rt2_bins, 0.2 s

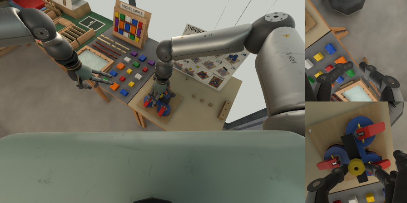R 447 -48 120, -1 1 -100, -67 74 1, 27, tips 0 -23 144, 23 80 145, 0 22 146, -23 78 145. L 445 312 222, 0 0 -100, -30 95 0, 10, tips 0 15 145, 23 -102 129, 0 -13 146, -23 -102 129. Base. Camera 116 2 730, 42 -1 -91, -1 -100 0

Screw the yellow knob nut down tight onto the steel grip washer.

0 128 128 128 128 127 41 230 128 128 128 128 128 128 128 128 128 128 128 128 128 128 128 128 128 128 234 128 128 128 128 128 128 128 128 128 128 128 128 128 128 128
